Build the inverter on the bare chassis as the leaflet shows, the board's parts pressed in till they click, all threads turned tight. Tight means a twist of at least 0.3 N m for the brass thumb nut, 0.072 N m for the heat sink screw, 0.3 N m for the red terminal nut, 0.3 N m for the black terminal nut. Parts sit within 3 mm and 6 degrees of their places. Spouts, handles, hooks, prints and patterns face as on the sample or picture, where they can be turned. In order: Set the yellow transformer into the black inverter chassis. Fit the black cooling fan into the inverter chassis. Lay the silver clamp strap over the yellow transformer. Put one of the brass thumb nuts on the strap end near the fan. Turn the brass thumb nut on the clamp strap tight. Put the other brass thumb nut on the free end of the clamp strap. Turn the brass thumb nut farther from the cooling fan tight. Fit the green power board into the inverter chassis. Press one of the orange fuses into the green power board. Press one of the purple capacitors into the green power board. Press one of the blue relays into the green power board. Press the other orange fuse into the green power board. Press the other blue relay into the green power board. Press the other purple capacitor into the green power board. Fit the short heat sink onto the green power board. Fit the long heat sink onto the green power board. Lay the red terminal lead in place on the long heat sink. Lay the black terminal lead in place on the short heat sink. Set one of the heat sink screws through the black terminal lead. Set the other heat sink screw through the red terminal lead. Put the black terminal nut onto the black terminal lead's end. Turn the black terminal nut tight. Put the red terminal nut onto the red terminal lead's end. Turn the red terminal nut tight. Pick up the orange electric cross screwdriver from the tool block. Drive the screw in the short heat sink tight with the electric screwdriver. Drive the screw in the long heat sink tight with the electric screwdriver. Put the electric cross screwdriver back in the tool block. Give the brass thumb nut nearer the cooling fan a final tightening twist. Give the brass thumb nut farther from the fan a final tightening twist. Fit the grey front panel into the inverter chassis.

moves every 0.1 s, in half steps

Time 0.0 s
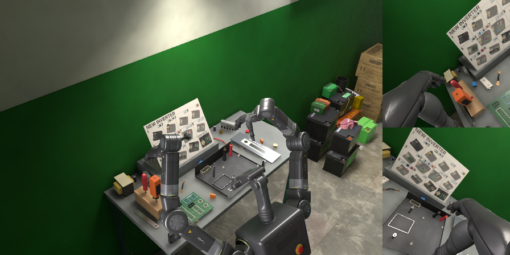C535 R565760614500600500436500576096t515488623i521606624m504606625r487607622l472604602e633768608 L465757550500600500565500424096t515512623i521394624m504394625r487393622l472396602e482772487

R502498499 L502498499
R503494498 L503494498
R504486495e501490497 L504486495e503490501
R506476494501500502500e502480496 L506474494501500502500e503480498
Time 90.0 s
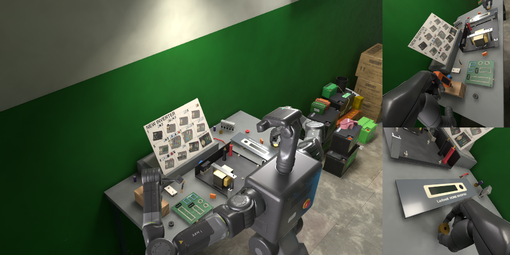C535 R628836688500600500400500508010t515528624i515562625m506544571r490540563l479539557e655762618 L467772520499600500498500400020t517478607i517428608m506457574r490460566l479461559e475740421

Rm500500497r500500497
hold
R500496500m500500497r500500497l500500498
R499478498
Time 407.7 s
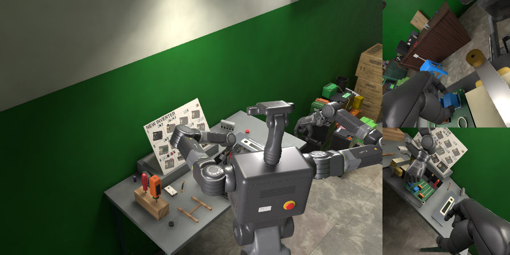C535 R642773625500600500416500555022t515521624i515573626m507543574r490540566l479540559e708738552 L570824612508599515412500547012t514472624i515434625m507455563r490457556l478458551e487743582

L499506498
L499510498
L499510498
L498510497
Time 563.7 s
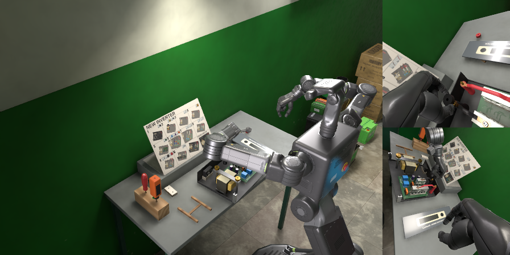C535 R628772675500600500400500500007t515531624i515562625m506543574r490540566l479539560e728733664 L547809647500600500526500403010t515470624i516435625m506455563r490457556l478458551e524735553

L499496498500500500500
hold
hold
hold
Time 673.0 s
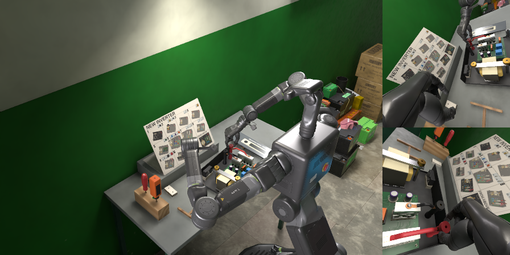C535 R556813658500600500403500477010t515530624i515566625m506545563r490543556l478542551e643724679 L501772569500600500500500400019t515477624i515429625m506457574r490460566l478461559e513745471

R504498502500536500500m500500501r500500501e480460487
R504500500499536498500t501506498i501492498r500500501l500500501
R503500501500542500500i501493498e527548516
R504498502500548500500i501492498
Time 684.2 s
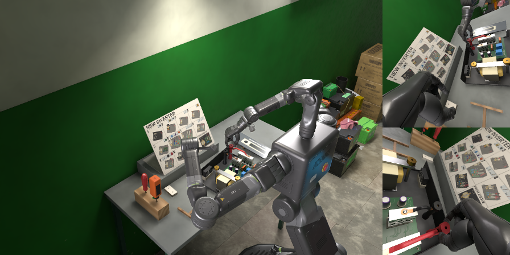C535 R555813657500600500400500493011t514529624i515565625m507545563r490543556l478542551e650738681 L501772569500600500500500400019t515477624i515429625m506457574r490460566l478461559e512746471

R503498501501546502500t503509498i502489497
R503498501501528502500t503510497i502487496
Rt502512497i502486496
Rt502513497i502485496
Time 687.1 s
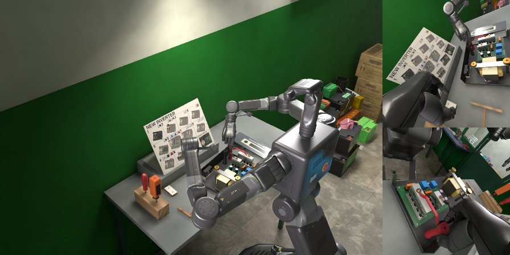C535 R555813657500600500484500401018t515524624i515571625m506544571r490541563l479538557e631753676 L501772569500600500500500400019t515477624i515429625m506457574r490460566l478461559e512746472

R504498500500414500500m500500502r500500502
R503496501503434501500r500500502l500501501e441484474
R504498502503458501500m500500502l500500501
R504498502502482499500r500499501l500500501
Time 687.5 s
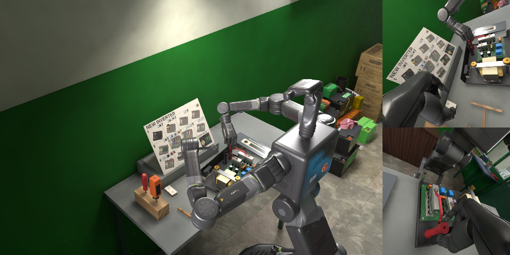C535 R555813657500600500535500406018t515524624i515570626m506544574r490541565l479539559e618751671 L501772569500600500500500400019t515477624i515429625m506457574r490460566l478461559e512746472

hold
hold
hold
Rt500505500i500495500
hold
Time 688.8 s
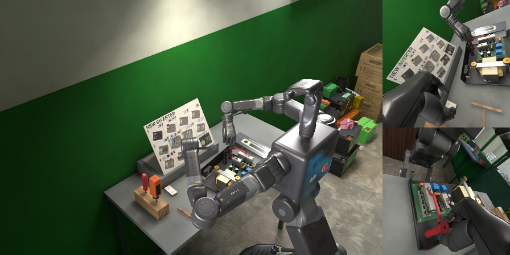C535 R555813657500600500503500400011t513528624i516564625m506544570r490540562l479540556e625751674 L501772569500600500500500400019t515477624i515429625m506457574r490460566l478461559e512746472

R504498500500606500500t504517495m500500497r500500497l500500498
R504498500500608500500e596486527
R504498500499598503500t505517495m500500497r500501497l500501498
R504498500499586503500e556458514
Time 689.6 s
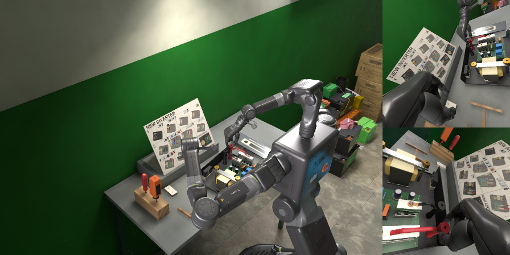C535 R555813658501600500406501465010t514529624i515564625m506544564r490541557l478541552e650739681 L501772569500600500500500400019t515477624i515429625m506457574r490460566l478461559e512746472

R503500498500556500500e513516501
R503498498501556502500r499502499
R503498501501544502500
hold
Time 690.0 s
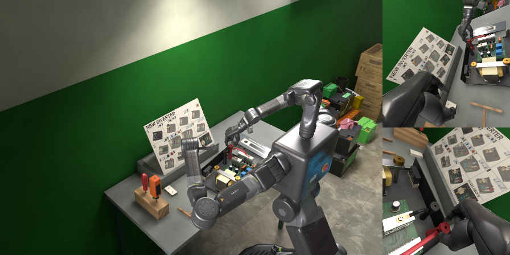C535 R555813657500600500400500507010t514530624i515565625m506545562r490543556l478542551e651742681 L501772569500600500500500400019t515477624i515429625m506457574r490460566l478461559e512747472

R502498499
hold
Rt504514496
Rt502507498i501493498
Rt500499500i500501500
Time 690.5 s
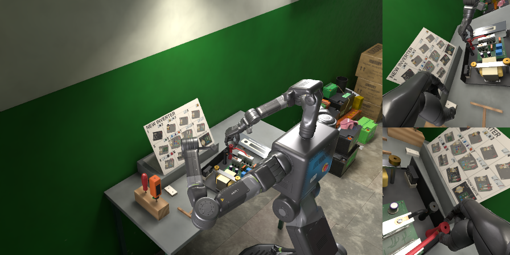C535 R555813657500600500400500509011t515529624i515565625m506545562r490543556l478542551e651743681 L501772569500600500500500400019t515477624i515429625m506457574r490460566l478461559e512747472

R502498499500492500500
R503498501500484500500t500499500i500501500
R503498501500470500500t500498500i500502500
R503500501500454500500t500497500i500503500e493474500
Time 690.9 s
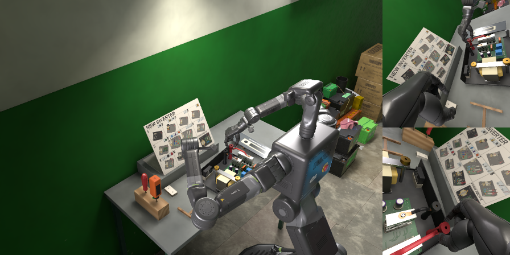C535 R555813657500600500400500497014t515527624i515568626m506545562r490543556l478542551e651741681 L501772569500600500500500400019t515477624i515429625m506457574r490460566l478461559e512747472

R503498501500444500500t500497500i500503500 Le500494500
R500496504500440500500i500501500m500499503r500499502l500499501e494518499
R501498502500434500500m500499506r501496503l501497503e493556497
R504502500500430500500r500499505l500499504e484570494
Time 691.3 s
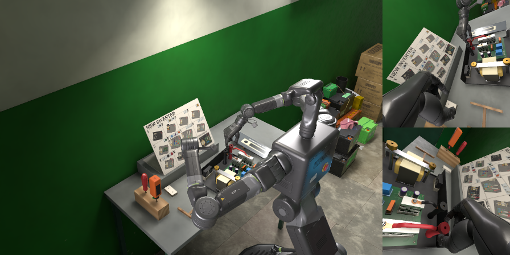C535 R555813657501600500414501449017t515525624i515570626m506544567r490541558l478540553e649744681 L501772569500600500500500400019t515477624i515429625m506457574r490460566l478461559e513745471

R502500499498422501500m500499504r500499504l501499503
R502496499498414501500m500500502r500500506l500501504
R502496499501410502500m500500502r500499505l501499504
R502498499501408502500m500500502r500500504l501499504
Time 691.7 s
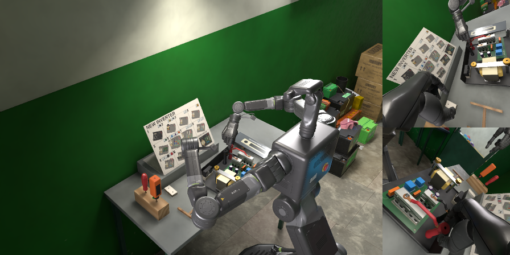C535 R555813657500600500461500408017t515525624i515570626m506544570r490540565l479539558e639753678 L501772569500600500500500400019t515477624i515429625m506457574r490460566l478461559e512745471

R502500499500408500500m500500502r500500502
R503500501500410500500m500500502l500500501e414494470
R503498501502422499500t500499500m500500502
R503496501502442499500m500500502e444484476
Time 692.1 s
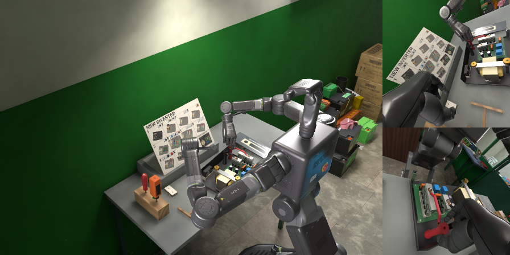C535 R555813657500600499521499402017t515524624i515570626m507543572r490540566l479539559e622753672 L501772569500600500500500400019t515477624i515429625m506457574r490460566l478461559e512745471

R504498502502466499500m500500502
Rm500500502
hold
hold
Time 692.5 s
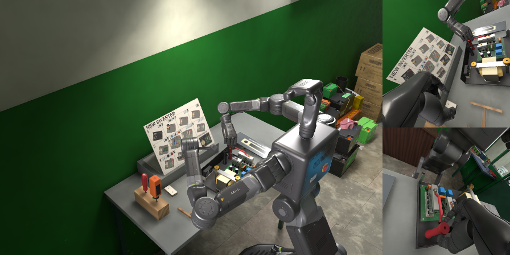C535 R555813657500600500530500405018t515524624i515570626m507543574r490540566l478539559e618752671 L501772569500600500500500400019t515477624i515429625m506457574r490460566l478461559e512746472

hold
hold
hold
R501500497
hold
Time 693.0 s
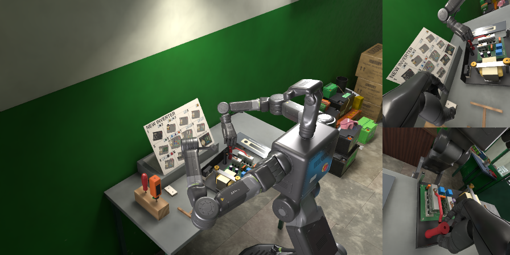C535 R555813657500600500530500405018t515524624i515570626m507543574r490540566l478539559e618752671 L501772569500600500500500400019t515477624i515429625m506457574r490460566l478461559e512746471

hold
hold
R504496502
hold
R504496502
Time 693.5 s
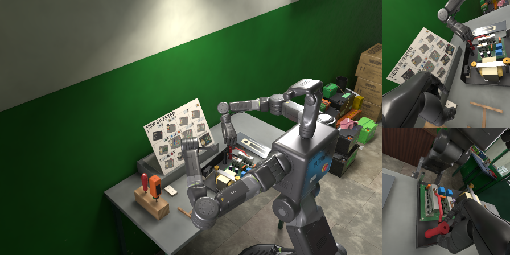C535 R555813657500600500530500405018t515524624i515570626m507543574r490540566l478539559e618752671 L501772569500600500500500400019t515477624i515429625m506457574r490460566l478461559e512746471

hold
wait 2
Rt500505500i500494500
hold
Ri500494500
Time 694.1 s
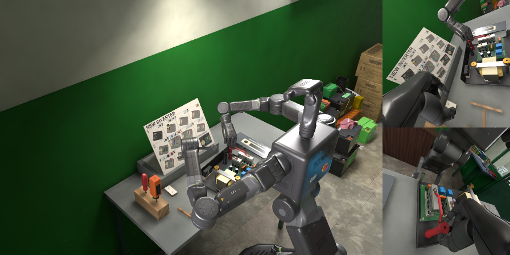C535 R555813658500600500530500405012t515527624i515566626m507543574r490540566l478539559e618752671 L501772569500600500500500400019t515477624i515429625m506457574r490460566l478461559e512746471

R504498500501502502500t500499500i500498500
R504498500501504502500t501505499i501493498m500500499r500500499
R503498501500508500500t501512497i502487496m500500497r500500497l501500498
R503498501500522500500t502517496i503484495
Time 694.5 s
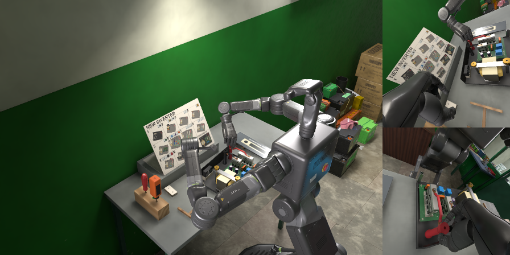C535 R555813657500600500525500403011t514528624i515564625m507543572r490540564l479539558e619752671 L501772569500600500500500400019t515477624i515429625m506457574r490460566l478461559e512746471

R503498501500542500500m500500497r500500497l501501497
R503498501498570501500t502516496i502484495m500500497r500500497e565502527
R503498501498596501500m500500497r500500497l501500498
R506498501500606500500m500500497r500500497l500500498e599490532
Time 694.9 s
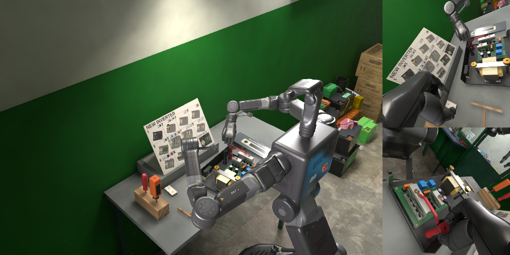C535 R555813658501600500469500405010t514529624i515564625m507543569r490540561l479540555e632752676 L501772569500600500500500400019t515477624i515429625m506457574r490460566l478461559e512745471

R503498501501608502500m500500497r500500497l500500498
R503498501499596503500e578472519
R503498501499586503500m500500497r500501497l500501498
R503498501500578500500e536456508
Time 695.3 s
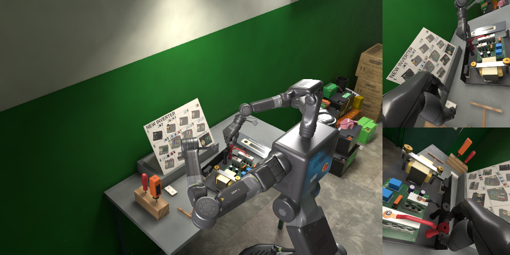C535 R555813658500600500420500440010t514529624i515564625m507543566r490540558l479540553e648747680 L501772569500600500500500400019t515477624i515429625m506457574r490460566l478461559e513745471

R504498500500570500500
R504500500500564500500t503515496m500501498r499501499l500501499e515478502
R503500498500562500500e514508500 Le498504501
R504500500501560502500
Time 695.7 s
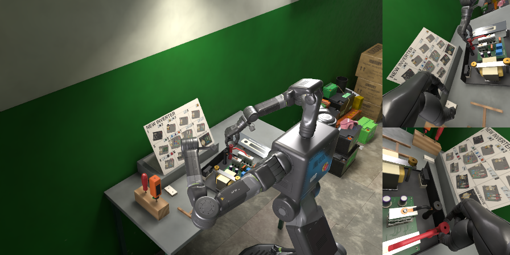C535 R555813658501600500401500486010t514529624i515564626m507544563r490542557l478541552e652743681 L501772569500600500500500400019t515477624i515429625m506457574r490460566l478461559e513745471

R504498500501556502500m500501500r500502499l500500499
R502498499500540500500
R502498499
R503498498502504499500
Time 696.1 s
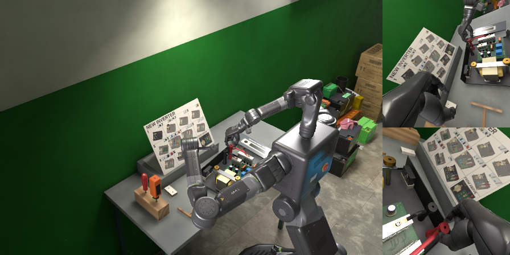C535 R555813658500600499401500515010t514529624i515565626m507545563r490543556l478541551e652746681 L501772569500600500500500400019t515477624i515429625m506457574r490460566l478461559e512746471

hold
hold
Rt503513496i503485495
R502500499500496500500t501506498i501493498
R501500497500488500500t500499500i500501500
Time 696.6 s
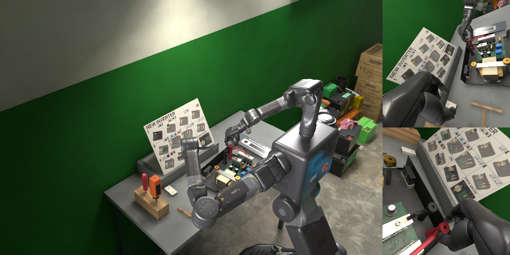C535 R555813658500600499401500513011t514529624i515565625m507545563r490543556l478541551e652746681 L501772569500600500500500400019t515477624i515429625m506457574r490460566l478461559e512746471

R501500497502478499500t500499500
R502500499502460499500t500499500i500502500e498480501
R503500501500446500500t500498500i500502500
R501498502500440500500t500496500i500504500
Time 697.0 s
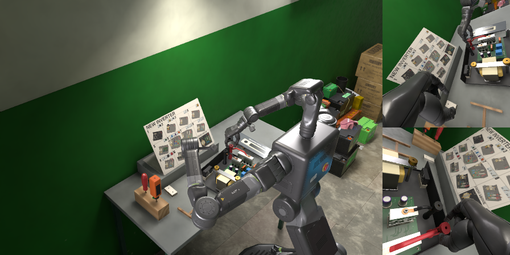C535 R555813657500600500402500481015t514527624i515567626m507545563r490543556l478541551e651743681 L501772569500600500500500400019t515477624i515429625m506457574r490460566l478461559e513745471

R501498502500438500500m500499502r500499501l500499501
R500498500499434503500t501498500m500499505r500499502e491540497
R502498499498432501500m500498507r500498506l501498505e484556494
R503500501500422500500m499499507r500499504l501499504
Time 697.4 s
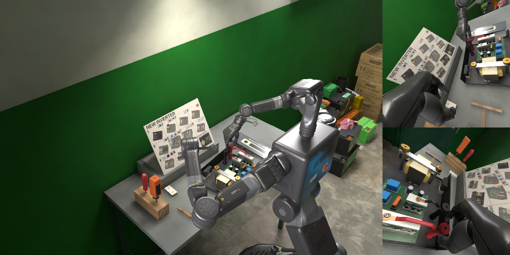C535 R555813657500600500418500443018t515524624i515570626m507544568r490542558l478540553e649749680 L501772569500600500500500400019t515477624i515429625m506457574r490460566l478461559e513745471

R503498501500412500500i500499500m499500506r500497504
R502498499500404500500m500500502r500498504l500500502
R502498499500402500500m500500502e414506477
R500498500501402502500l500500502
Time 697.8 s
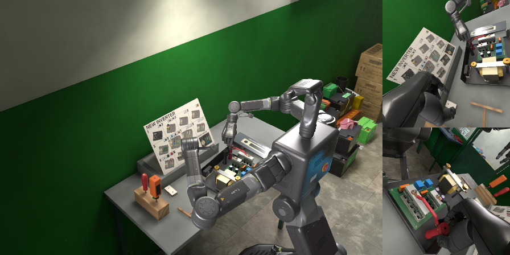C535 R555813657500600500481500402017t515524624i515570626m506543573r490539564l478539557e634754677 L501772569500600500500500400019t515477624i515429625m506457574r490460566l478461559e512746471

R501498502501404502500m500501502r500501502
R503498501502422499500m500501501l501500502e426486469
R504498500502442499500
R504498502502468499500
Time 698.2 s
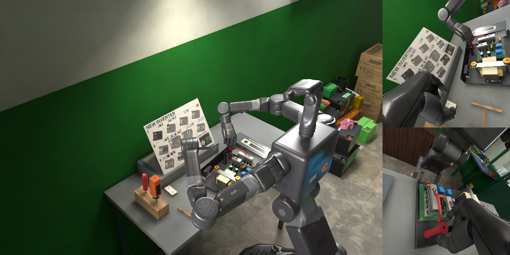C535 R555813657500600499532499405018t515524624i515570626m506544574r490540566l479539559e618752671 L501773569500600500500500400019t515477624i515429625m506457574r490460566l478461559e512746472

R504500502502488499500l500500501
hold
hold
R506496501
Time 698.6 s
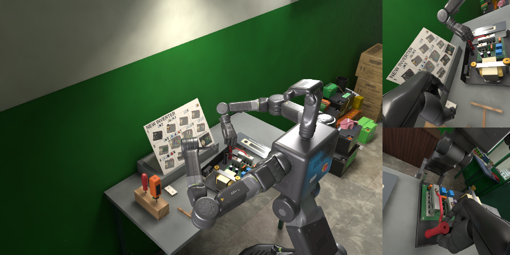C535 R555813657500600500535500406018t515524624i515570626m506544574r490540566l478539559e617752670 L501772569500600500500500400019t515477624i515429625m506457574r490460566l478461559e512746472

hold
hold
R503498501
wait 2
Rt500502500i500496499
Rt500504500i500494500
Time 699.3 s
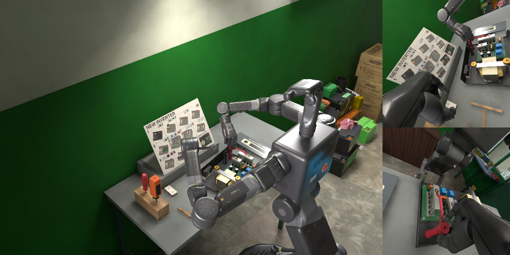C535 R555813658500600500534500406016t515525624i515568625m506544574r490540566l478539559e617752670 L501772569500600500500500400019t515477624i515429625m506457574r490460566l478461559e512746472

R503498501500502500500t500504500
Rt500504500i500495500
R503498501500502500500t500502500
R504498500501506502500t501507498i502491497m500500498r500500498l501500499
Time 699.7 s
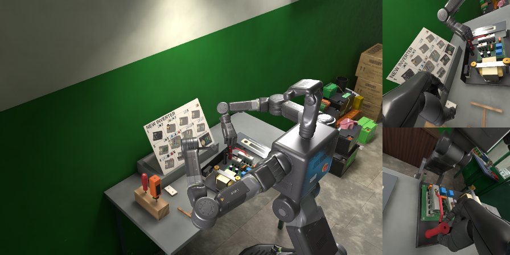C535 R555813657500600500533500406012t515527625i515565626m506544574r490540566l478539559e617752670 L501772569500600500500500400019t515477624i515429625m506457574r490460566l478461559e512746472

R503498501501522502500t501513496i502485495m500500497r500500497l501500497
R503498501500542500500t501515496i502484495m500500497e532498517
R503498501498572501500t501515496m500500497r500500497l501500497
R503498501499596503500t502515496m500500497r500500497e588496537
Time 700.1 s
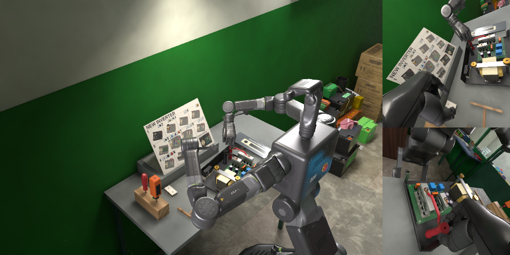C535 R555813657500600500493500400010t514528624i515563625m507544570r490540562l479539556e625752674 L501772569500600500500500400019t515477624i515429625m506457574r490460566l478461559e512746472

R503498501501608502500t503515496m500500497l500500498
R503498501500608500500m500500497r500500497l500500498
R503498501498598501500
R503498501499588503500m500500497r500501497l500501498e564462514
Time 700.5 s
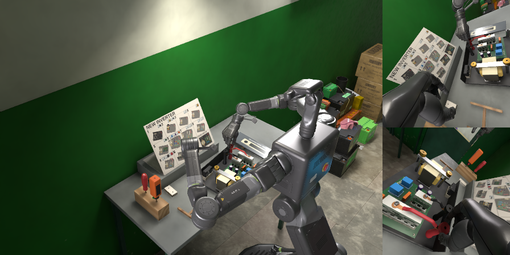C535 R555813657501600500427501432010t514529624i515564625m507544567r490540559l479540554e644750680 L501772569500600500500500400019t515477624i515429625m506457574r490460566l478461559e512746471

R504498502501580502500
R504498502501572502500m500500497l500501498
R504500500500564500500
R504498500500560500500m500501498r499501499l500501499e513492501
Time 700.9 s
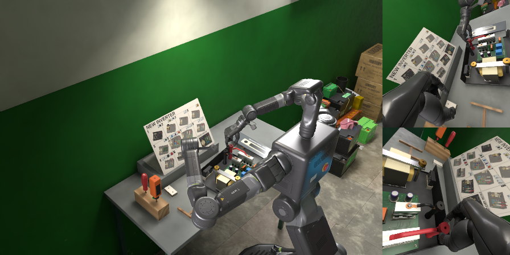C535 R555813657501600500403501476010t514529624i515564625m507544564r490541557l479541552e651742681 L501772569500600500500500400019t515477624i515429625m506457574r490460566l478461559e513745471

R504498500500558500500e512522500
R504498500501556502500
R503498501501540502500t505514496r500502499
hold
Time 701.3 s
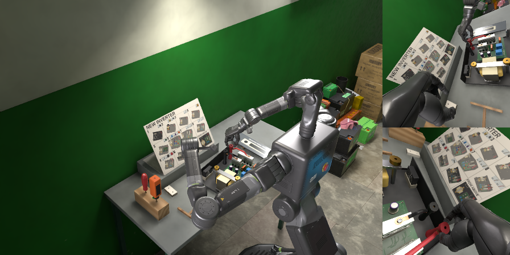C535 R555813658500600500400500510010t515529624i515564625m507545563r490542556l478542551e652746681 L501772569500600500500500400019t515477624i515429625m506457574r490460566l478461559e512745471

R504498500502504499500
hold
hold
Rt502512497i502486496
R502500499500496500500t501505499i501493499
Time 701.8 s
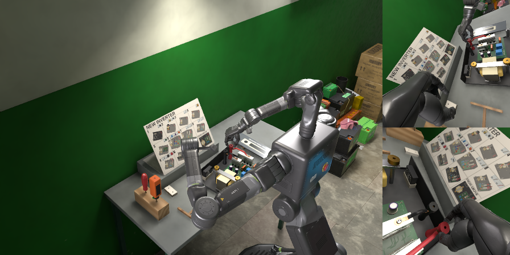C535 R555813658500600500401500510010t515529624i515564626m507545563r490543556l478542551e652746681 L501772569500600500500500400019t515477624i515429625m506457574r490460566l478461559e512745471

R501500497500488500500t500499500i500501500
R501500497500478500500
R502502499500462500500t500499500i500502500e494472502
R503500501500446500500t500498500i500502500
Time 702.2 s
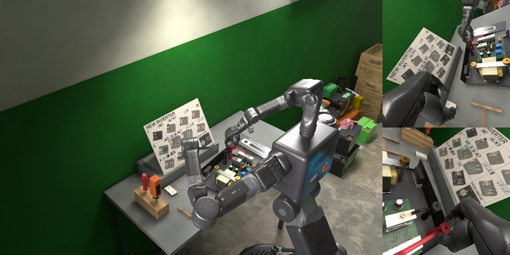C535 R555813657500600500400500493013t515527624i515567626m507545563r490543556l478542551e651743681 L501772569500600500500500400019t515477624i515429625m506457574r490460566l478461559e512746471

R502496503500438500500t500497500i500503500
R499496503500434500500t500497500e489530498
R500498500500434500500m500500501e487560494
R503500498498430501500m500499505r500500503l500499504e479568490
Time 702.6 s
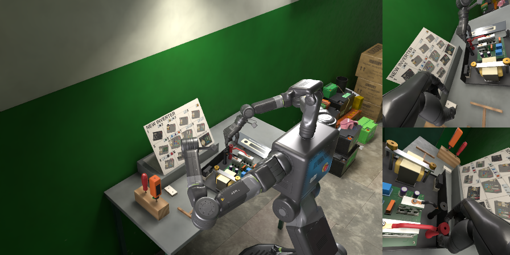C535 R555813657501600500414501449018t515524624i515569626m507545563r490543556l478542551e649748681 L501772569500600500500500400019t515477624i515429625m506457574r490460566l478461559e512746471

R503500501500418500500m500498507r500499504l500499503
R503500501500408500500m500498508r500498507l501498506
R502498499500406500500m499500505r500499504
R502498499501406502500m499501504r500500503l500500503
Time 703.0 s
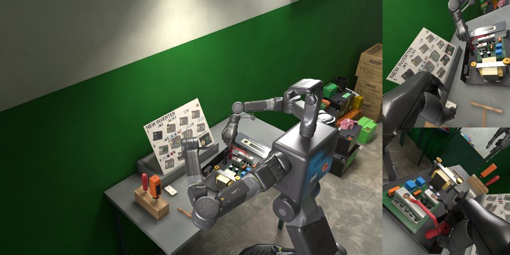C535 R555813657500600500454500411017t515524624i515570626m507543571r490541562l478540556e637755677 L501772569500600500500500400019t515477624i515429625m506457574r490460566l478461559e513745471

R501498502501406502500m500500502r500500502l500500502e411494472
R503498501500412500500m500500502
R503496501502428499500e429482472
R503496501502450499500r500499501
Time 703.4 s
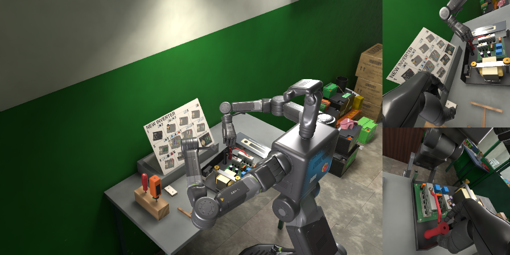C535 R555813657500600499524499403018t515524624i515570626m506543574r490541564l478539559e620754671 L501772569500600500500500400019t515477624i515429625m506457574r490460566l478461559e512746471

R504498502502474499500
Rr500499501
hold
Rr500500501
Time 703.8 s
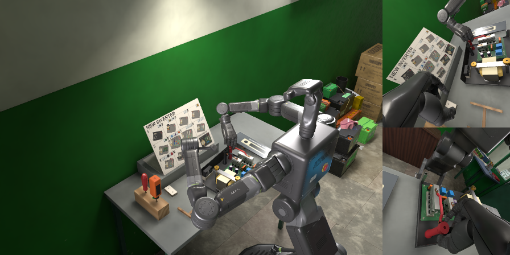C535 R555813657500600500535500406018t515524624i515570626m506543574r490540565l478539559e617753670 L501772569500600500500500400019t515477624i515429625m506457574r490460566l478461559e512746472

hold
Ri500497499
Rt500504500i500493499
hold
R503498501501502502500t500504500
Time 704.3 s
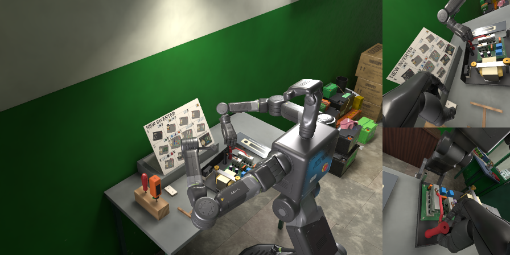C535 R555813657500600500535500406014t515526624i515566625m506543574r490540566l478539559e617753670 L501772569500600500500500400019t515477624i515429625m506457574r490460566l478461559e512746471

Rt500501500i500501500
R503498501500502500500t500504499i501495499r500500499
R503498501500504500500t501510498i502489497m500500497r500500497l501500498
R502498499500518500500t501514496i502484495
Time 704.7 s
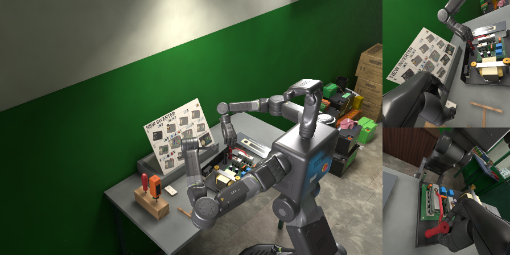C535 R555813657500600500533500406011t515528624i516565625m506543573r490540565l479539559e617753670 L501772569500600500500500400019t515477624i515429625m506457574r490460566l478461559e512746472

R503498501498536501500m500500497r500500497l501500497
R504498500498562501500t502514496i502485495m500500497r500500497e555502526
R504498500500586500500m500500497r500500497l500500498
R504498500500600500500m500500497r500500497l500500498
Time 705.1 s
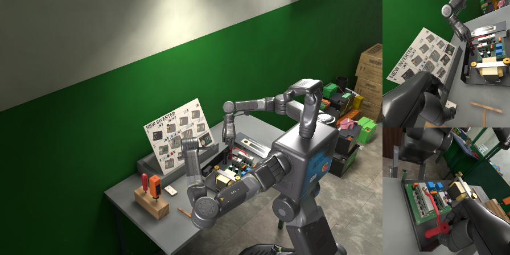C535 R555813657500600500490500401010t515528624i515563625m506543569r490540561l479539556e629754675 L501772569500600500500500400019t515477624i515429625m506457574r490460566l478461559e512745471

R504498500501604502500i502486496m500500497r500500497l500501498e595494529
R504498500501600502500
R503498498499592503500m500500497r500501497l500501498e570470517
R503498498498586501500
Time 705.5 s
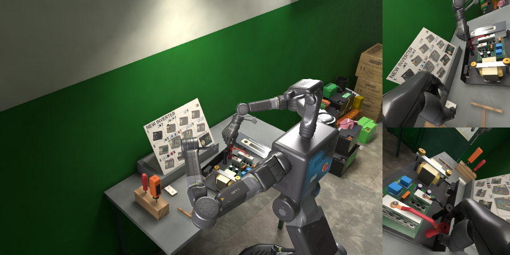C535 R555813658500600501426501433010t514528624i515563625m506543566r490540558l479540553e646751680 L501772569500600500500500400019t515477624i515429625m506457574r490460566l478461559e513745471

R503498498498578501500
R503498498500570500500m500501498r499501499l500501499
R504498495500566500500e517500501
R504498495500560500500
